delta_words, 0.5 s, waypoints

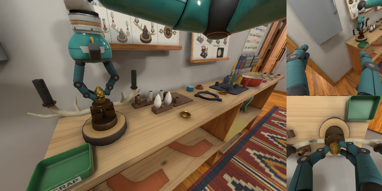R -129 109 261, -5 100 8, -85 0 -53, 22, tips 0 -20 145, 12 19 147, -12 20 146. L -416 -84 -257, -6 20 98, 91 41 -3, 126, tips 0 75 145, 12 -74 147, -12 -74 147. Base. Head -29 25. Camera 1072, 0 42 91, 100 0 0

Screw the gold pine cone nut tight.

R down 1 away 1 cw 5 tipleft 1 close 3t500499500i500499500m500499500 L right 0 B500500500
